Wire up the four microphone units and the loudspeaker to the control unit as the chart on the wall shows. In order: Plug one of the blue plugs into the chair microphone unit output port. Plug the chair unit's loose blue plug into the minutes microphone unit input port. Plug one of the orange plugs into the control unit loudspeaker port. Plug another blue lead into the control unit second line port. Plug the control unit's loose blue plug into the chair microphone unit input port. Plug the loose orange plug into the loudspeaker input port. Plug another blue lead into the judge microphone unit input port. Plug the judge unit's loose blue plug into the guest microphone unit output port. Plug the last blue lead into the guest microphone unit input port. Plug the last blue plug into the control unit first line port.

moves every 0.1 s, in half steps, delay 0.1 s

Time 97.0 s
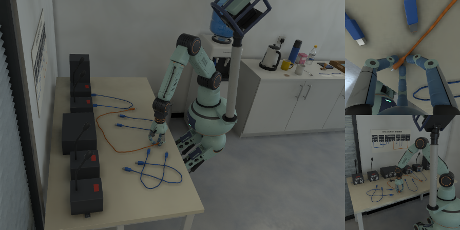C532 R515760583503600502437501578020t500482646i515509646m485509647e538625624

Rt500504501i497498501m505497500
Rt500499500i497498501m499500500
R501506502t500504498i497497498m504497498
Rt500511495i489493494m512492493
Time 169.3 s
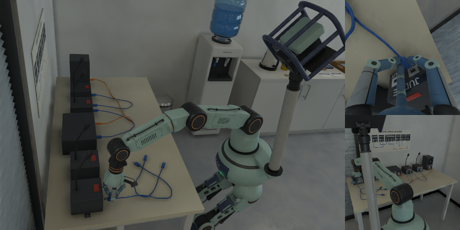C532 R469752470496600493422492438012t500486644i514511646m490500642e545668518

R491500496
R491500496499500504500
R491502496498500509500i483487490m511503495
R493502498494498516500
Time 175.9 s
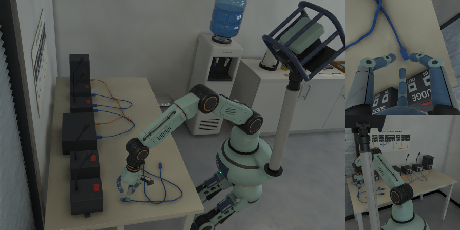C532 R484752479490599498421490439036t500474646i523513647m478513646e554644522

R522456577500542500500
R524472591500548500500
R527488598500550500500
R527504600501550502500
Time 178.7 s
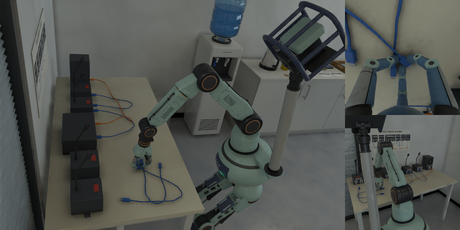C532 R494759531492600505401492514020t500482646i517510646m486508646e554631543

Rm516492490
Rm514495492
Rt500511495
R498502501
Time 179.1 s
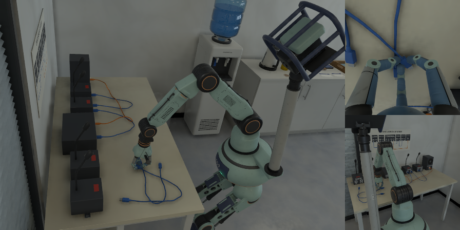C532 R493760531492600505401492514012t500486645i515511646m490502643e554632543

R498500501
R500496500
R500490500
R500484500
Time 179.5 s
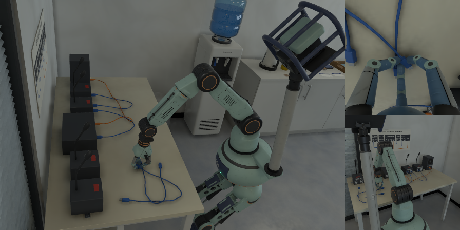C532 R493759531492600505401491514012t500486645i514511646m490501643e554631543

R500478500
R500476500
R500478500
R500484500
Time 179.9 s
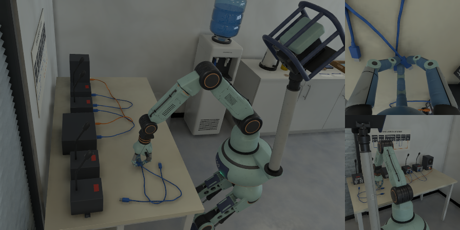C532 R493754531492600505401491514012t500486645i514511646m490501643e556629544

hold
hold
hold
R496488478500494500500
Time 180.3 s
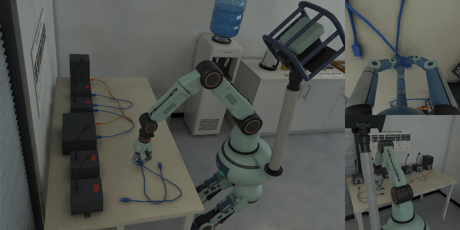C532 R493753531492600505401491514012t500486645i514511646m490501643e557628544

R491476455500488500500
R488476429500478500500
R484484411498466501500
R483492399499460502500
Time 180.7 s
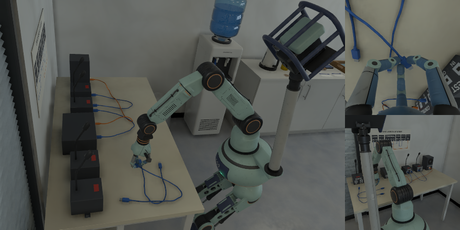C532 R491749522491600504401491505012t500486645i514511646m490501643e558628541

R485500398499460502500
R484502394498460501500
R482504395498460501500
R476508395497458503500
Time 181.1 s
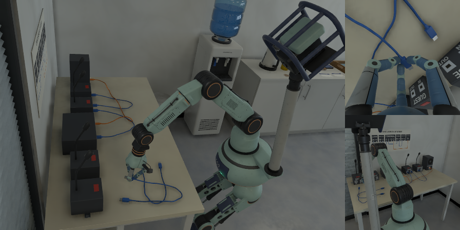C532 R487748496490600500405491471012t500486645i514511646m490501643e556634532

R470510403497460503500
R462510413496462501500
R456510429496468501500
R455508453496478501500
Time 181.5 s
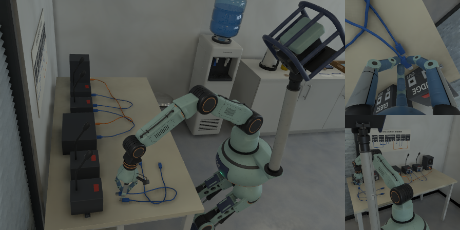C532 R481750477490599496416489446012t500486645i514511646m490501643e552647522

R460508470498488501500
R475506486
R488502495499498502500
hold
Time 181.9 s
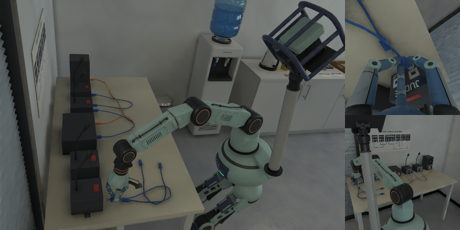C532 R472752470490599494423489438012t500486645i514511646m490501643e548660518

hold
hold
R491496498506504492500
R480492497513508486500
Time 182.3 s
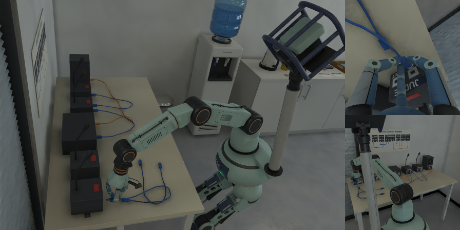C532 R472752470490599494423489437012t500486645i514511646m490501643e548660518

R483496499513508486500
R489500499
R494500500
R496500501
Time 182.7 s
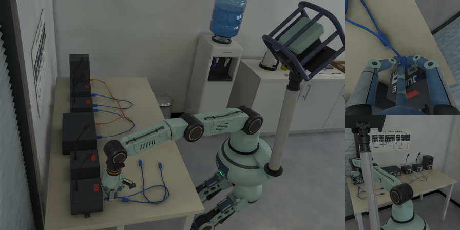C532 R469751470498600501420499440012t500486645i514511646m490501643e544680515

R494502500499500502500
R491500496499500504500
R491500496497500511500
R495502497494500521500t500512494i482486488m512503495
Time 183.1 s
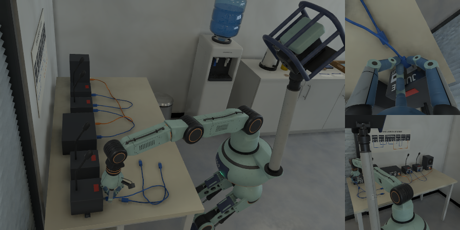C532 R467751469495600500420496441011t500486645i514511646m492496641e544683515

R498500501493500525500m512502495
R500498500492500529500
R500498500489500534500
R498498501489500534500
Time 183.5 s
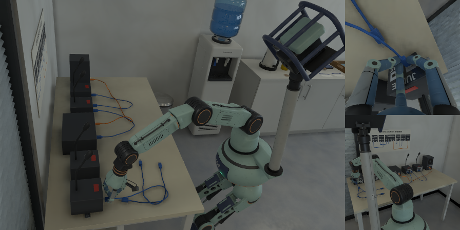C532 R467751469479598496422480441011t500486645i514510646m492496641e549659517

R498496501491500532500
R498496499493500519500
R497496497
hold
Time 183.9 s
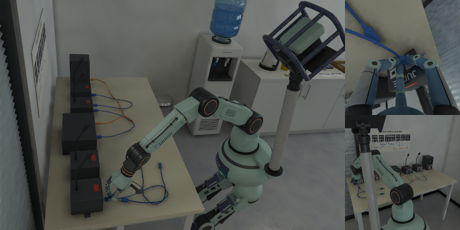C532 R467751470460591490427462443011t500486645i515509647m492497641e553648519

hold
R495498497t500515492i476486485m515499492
R493498496t500523486i467480475m524494483
R488498495t500524485i466480473m525494481
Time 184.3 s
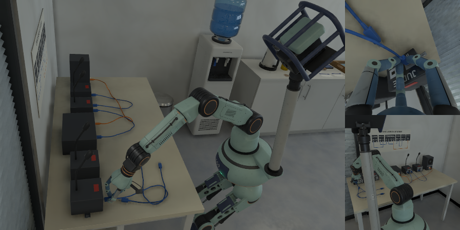C532 R467751469460591490427462443011t500486645i515509646m492496641e553648519

R484500494t500525485m525494481
R479500494
R477498492
R473498493
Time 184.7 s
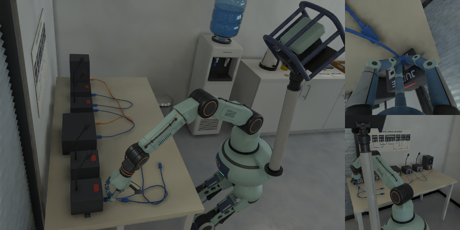C532 R466751469460591490427462443011t500486645i514509646m493493640e553650518

R475498493
hold
R477498492
hold
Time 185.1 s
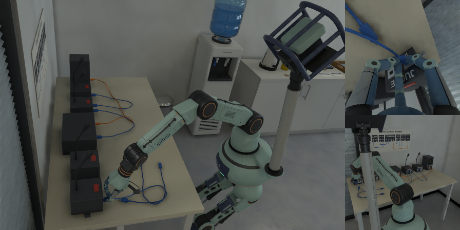C532 R465751469461591490427463443012t500485645i514507646m493492640e552652518

hold
R477498492496500509500
R475498493496500514500
R474498491495500512500
R472498489
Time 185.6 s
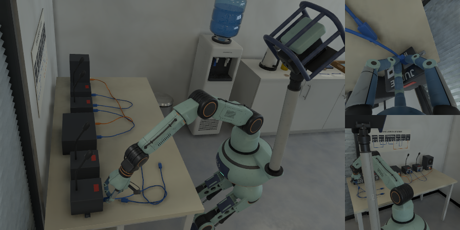C532 R465751469459591490428461443013t500484646i515507646m493491640e552651518

R470500490
R470500490
R470500490
hold
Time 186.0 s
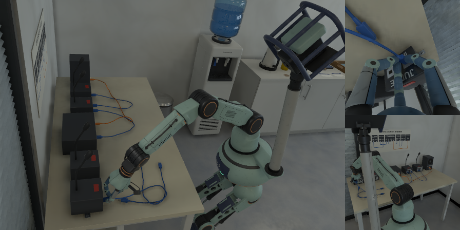C532 R465751469457590490429459443014t500482646i514505646m493490639e552651518

hold
R484500494499500502500t500527485i469485477m520498486
R496500499500500500500t500516493i481492489m509503496
R496500499t500502499i497501498m494511504
R496500499t500496501i503504501m487515507
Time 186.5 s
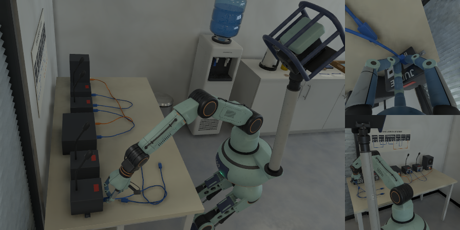C532 R465751469458590490428461443013t500483646i514507646m493491640e553650518

R496500499t500496501i503504500m484517507
R498502501t500497501i503504501m491514505
R502504501499498498500i502502500
R505504503501496496500i501500500m493510503
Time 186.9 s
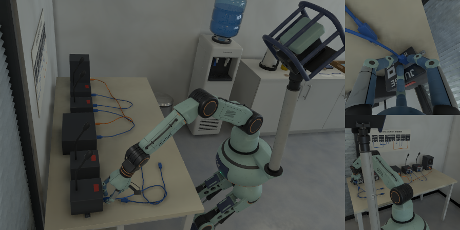C532 R465751469458590490428460443022t500479647i518511647m485503645e553649518

R507504504501494496500t500500499i500499500m494510503
R509504504501494496500t500501500m495510503
R507504504t500501500m496509502
R502502501499498498500m498506501
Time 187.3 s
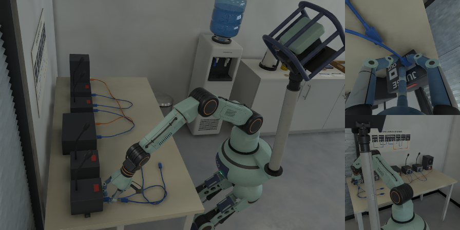C532 R467752469460591489429462441027t500479647i518510647m481511647e553649519

hold
Rm499502500
Rm500502500
Rm500501500
R501500502t500494500i505503500m495504500
R506504513504498499500t500487500i510506500m488508500
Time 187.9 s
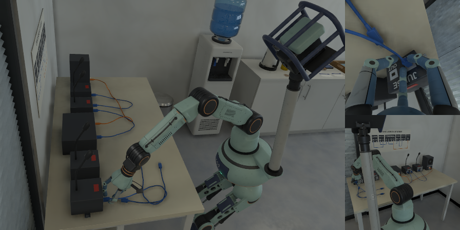C532 R468752470461591489429462440027t500480647i518510647m480513647e553648519

R511506524507496496500i510506500m486508500
R521502521516494491500m488507499
R529498512526492488500m496501499
R533500505532492487500m502497500
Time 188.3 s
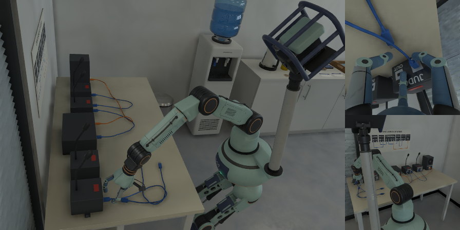C532 R471752474465594496430471435054t500467647i528516647m467521647e553647520

R533504505533492486500m504496500
R526508505535490486500
R522512504535490486500m502498500
R515516502532492487500
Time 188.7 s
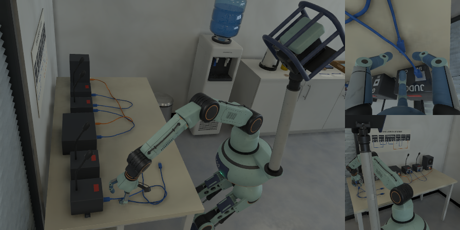C532 R478754476475595517434496425051t500467647i529516647m470518647e554652514

R509516502526492488500
R501514504515496494500
R498510509
R496504514
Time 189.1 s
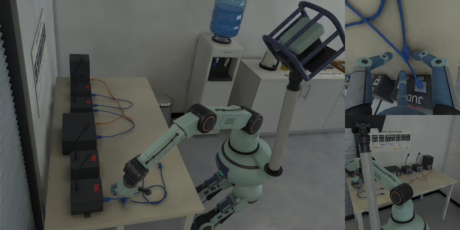C532 R480757477480593531437512423051t500467647i529516647m471517647e553662509

R493500519
R493500525
R492500529
R491500534
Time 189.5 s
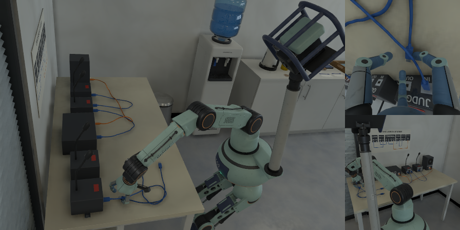C532 R478757482480593531437512423051t500467647i529516647m471517647e552661511

R490500536
R490500538
R492500538
R491500534
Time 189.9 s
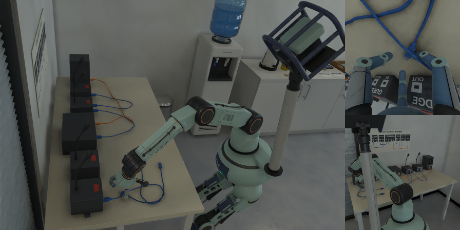C532 R476757490480593531437512423051t500467647i529517647m471517647e551657515

R493500527
R499498511
R501496489
R504492465498502501500i499499500
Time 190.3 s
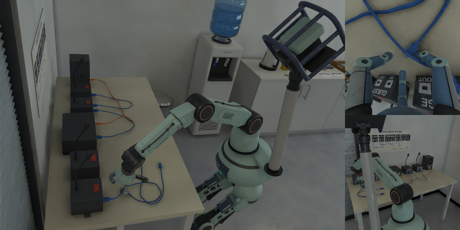C532 R475757494480593531437512423051t500467647i529517647m471517647e550655518

R510486447496508501500t500501500i498499500m501499500
R516478441492518500500t500505498i494497498m506497498
R518472449488526501500t500505500i495498500m504498500
R517468466484530503500t500506499i492496498m507496498
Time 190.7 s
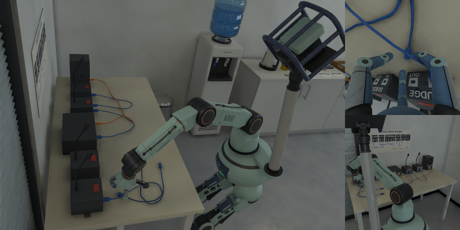C532 R478753482483594528430508429044t500469646i526514646m474515646e552657514

R514468485484532503500t500512496i484492493m515491494
R513472502484532503500t500503499i496498499m503498499
R511482516484532503500t500509498i489494496m510494497
R509490522484532503500t500497502i503502502m496502503
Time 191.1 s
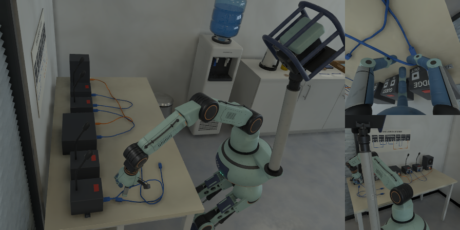C532 R481747480486597521415499448025t500478644i517510644m483510643e554652515

R508496529482534503500t500501500i497498499m502499500
R509502531482534503500t500502500i495497499m503498500
R509508531482534503500t500502500i495497499m502499500
R509512524482534501500t500500501i497499500m500500501
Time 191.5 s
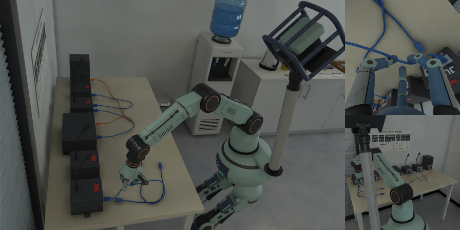C532 R483747486488599512404491473021t500481644i517510645m486508644e555644521

R508512521484532501500
R506506513490520501500m498501501
Rt500499501i496499499m498501501
Rt500498501i496498499m498501501
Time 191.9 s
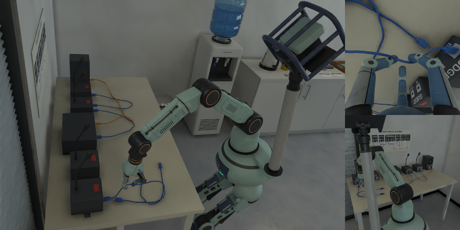C532 R485749489488599504401488492025t500480645i521511647m485509645e555640525

Rm498501501
Ri496498499
Ri496499499
R500502500500498500500
R495506491500484500500
